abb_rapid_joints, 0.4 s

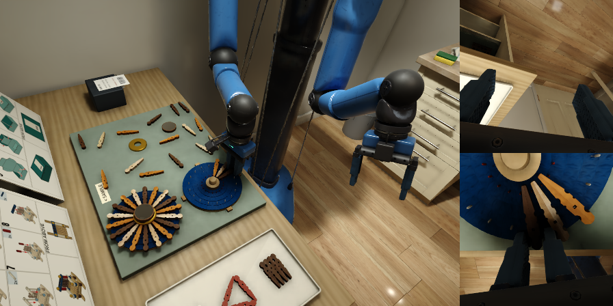R joints -47 14 90 0 -104 -123, 380 105 43, 0 0 -100, -17 -98 0, 21. L joints 45 -4 140 0 -112 -45, 325 461 201, 29 29 -91, -4 96 29, 94. Torso joints 723. Base. Camera 873 402 693, -59 -38 -72, -61 79 8
T_ROB_R: MoveAbsJ [-46.9,13.9,90.3,0.0,-104.4,-123.1], vmax, fine, tool0;
T_ROB_R: g_MoveTo 21.2;
T_ROB_L: MoveAbsJ [44.9,-4.5,140.4,-0.1,-112.0,-45.1], vmax, fine, tool0;
T_ROB_L: g_MoveTo 94.0;
Set_torso [723.1];
Set_base [0.0,0.0,0.0];

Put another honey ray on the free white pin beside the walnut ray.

T_ROB_R: MoveAbsJ [-46.9,14.0,90.6,0.0,-104.7,-123.1], vmax, fine, tool0;
T_ROB_R: g_MoveTo 16.2;
Set_base [-0.1,-0.1,0.0];
